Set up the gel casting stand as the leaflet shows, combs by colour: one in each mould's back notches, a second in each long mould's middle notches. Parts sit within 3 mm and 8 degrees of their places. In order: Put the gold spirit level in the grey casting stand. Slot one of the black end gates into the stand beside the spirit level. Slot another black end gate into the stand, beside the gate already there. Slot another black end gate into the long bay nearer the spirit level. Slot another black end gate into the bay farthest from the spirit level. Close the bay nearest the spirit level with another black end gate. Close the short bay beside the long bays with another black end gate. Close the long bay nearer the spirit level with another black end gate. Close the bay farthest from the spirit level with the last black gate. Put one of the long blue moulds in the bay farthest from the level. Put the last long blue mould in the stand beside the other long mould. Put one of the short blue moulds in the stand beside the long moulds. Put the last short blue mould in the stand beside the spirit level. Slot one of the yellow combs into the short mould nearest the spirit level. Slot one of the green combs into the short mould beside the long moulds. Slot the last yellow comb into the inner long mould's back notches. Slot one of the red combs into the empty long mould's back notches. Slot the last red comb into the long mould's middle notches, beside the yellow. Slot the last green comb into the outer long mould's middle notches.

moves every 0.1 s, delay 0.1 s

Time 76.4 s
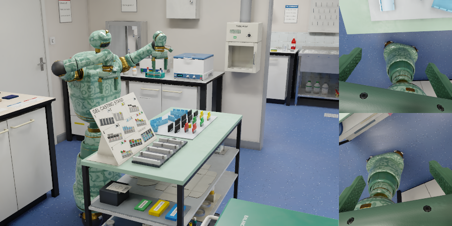C517 R405634818500600500436500423110e338593792 L484611879500600500436500423110e478574949

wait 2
B499502498
B498504497
R500499501 B497506495
L500499501 B497509493
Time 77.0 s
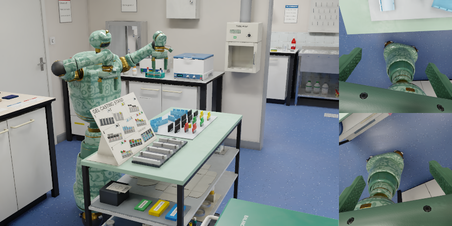C517 R404634819500600500435500424110e337593794 L484611880500600500436500424110e479574950

B496511492
B495512490
B494514488
B493517487
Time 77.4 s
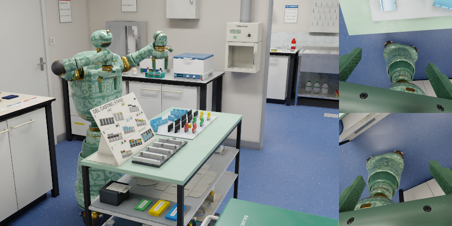C517 R403634823500600500433500426110e335593800 L484611882500600500433500426110e481574951

B492519486
B491520484
B491522482
B490524480
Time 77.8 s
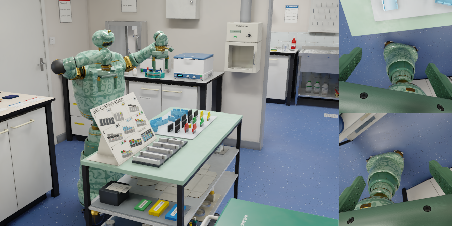C517 R401634830500600500430500429110e332593810 L485611885500600500430500429110e485574955

B489527479
B489529478
L500500502 B488530476
B487531475
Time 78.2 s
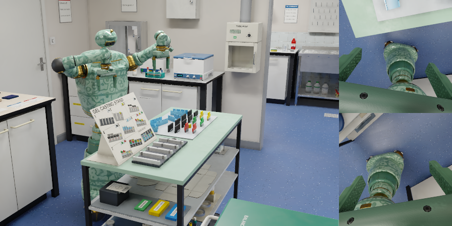C517 R399634840500600500425500434110e329593824 L486611889500600500425500434110e491574959

B487533474
B486536472
B485537470
B485538469
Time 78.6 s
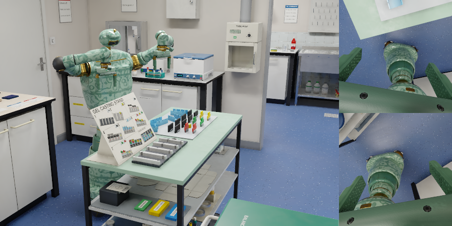C517 R397634852500600500420500440110e326593842 L488611894500600500420500440110e499574963

B484540468
B484542468
B484543467
B483544465
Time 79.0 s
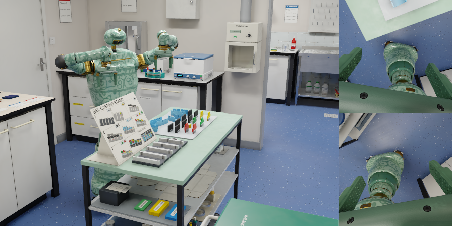C517 R396634867500600500414500448110e324593864 L491611899500600500415500448110e509574967

B482545464
B481546463
B481548462
B481549462
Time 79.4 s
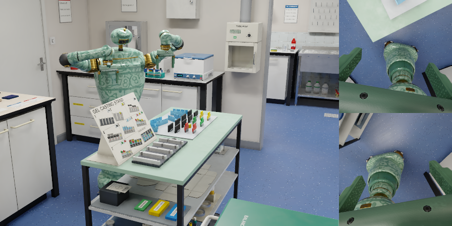C517 R396634883500600499409500458110e325593888 L494611906500600500409500458110e519574971

B481551460
B481551460
B480551459
B479552458
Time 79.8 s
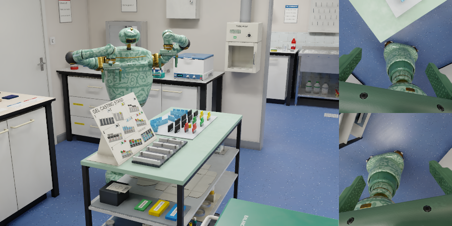C517 R399634901500600499405500469110e329593915 L499611911500600500405500469110e532574973

B480553458
B480554458
B479554458
B479555457
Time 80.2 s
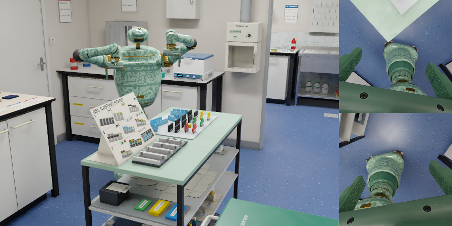C517 R405634919500600499402500481110e337593942 L505611917500600500402500481110e545574974

B479555457
B479555456
B479555456
B478556456
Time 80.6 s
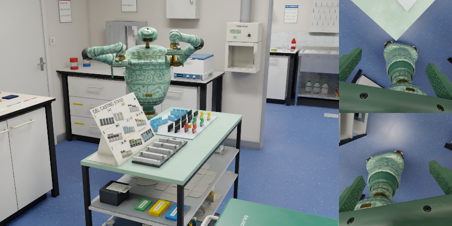C517 R412634937500600499400500494110e348593969 L511611922500600500400500494110e559574973

B478556457
B479556456
B479556456
B479555457
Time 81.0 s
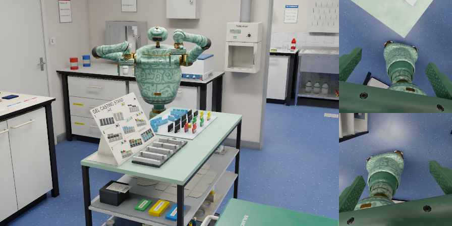C517 R423634955500600499400500507110e363593994 L519611926500600500400500507110e573574971

R500500501 B479555457
B479555456
B479554457
B480553458
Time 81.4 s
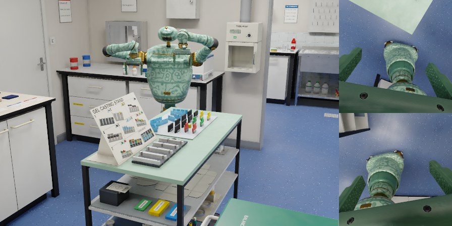C517 R435634970500600499402500520110e380593999 L527611929500600500402500520110e585574967

B480554458
B479553458
B479552459
B480551460
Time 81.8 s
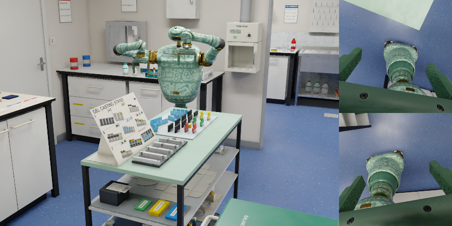C517 R449634983500600499405500532110e400593999 L534611931500600500405500532110e597574961

B481549461
B481549461
B482548462
B482546464
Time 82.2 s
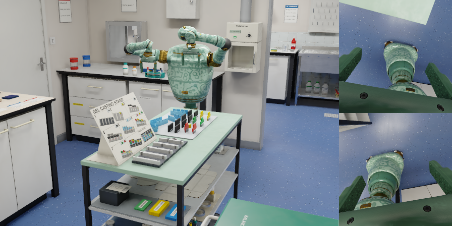C517 R462634994500600499410500543110e421593999 L542611932500600500410500543110e608574955

B482545464
B483544465
B484543467
B484542468
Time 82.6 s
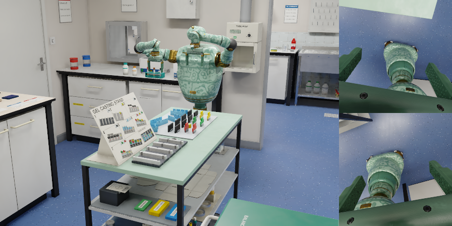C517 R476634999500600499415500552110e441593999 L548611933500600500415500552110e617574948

B484540468
B484538469
B485537471
B486536472
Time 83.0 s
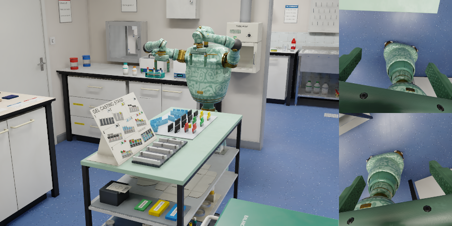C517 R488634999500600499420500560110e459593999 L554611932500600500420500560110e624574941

B487534473
B487532475
B488530476
B489528477
